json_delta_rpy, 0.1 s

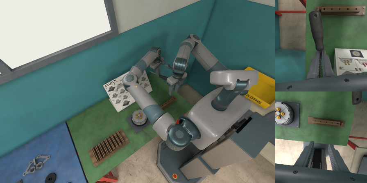R 335 -13 308, 0 0 -100, -4 -100 0, 46. L 603 -113 204, -10 -12 -99, -18 98 -10, 6. Base. Camera -1 473 1065, 53 -30 -80, -57 -82 -8

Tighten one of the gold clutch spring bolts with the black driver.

{"right": {"position": {"x": 5.4, "y": 16.5, "z": 11.6}}, "left": {"position": {"x": -3.8, "y": 5.9, "z": 1.8}, "rotation": {"roll": -0.9, "pitch": 1.0, "yaw": 0.9}, "grip": 0.00}}
